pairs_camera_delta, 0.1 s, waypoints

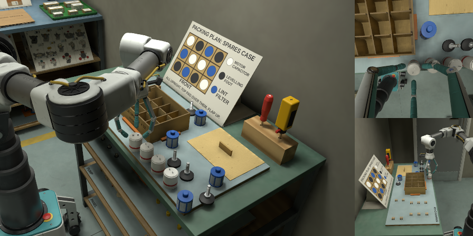R -136 44 1101, -7 82 57, 4 57 -82, 54, tips 0 -34 200, 28 16 200, -29 16 199. Base. Camera 764, 7 -82 -57

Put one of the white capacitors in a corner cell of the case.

position x=-1 y=+14 z=+9 rotation rx=+0.0 ry=+0.1 rz=-0.2 grip=-1 thumb thumb_x=+0 thumb_y=+0 thumb_z=+0 index index_x=+0 index_y=+0 index_z=+0 middle middle_x=+0 middle_y=+0 middle_z=+0 | base forward=+0 left=-1 turn_left=+0.0
